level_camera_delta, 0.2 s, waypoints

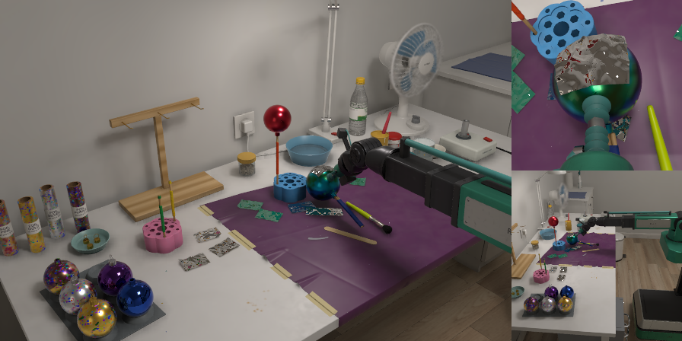R 190 716 1298, -36 69 62, 87 0 50, 0. Camera 823, -1 47 88, 100 3 0

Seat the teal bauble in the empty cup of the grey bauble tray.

R492459493500498500500
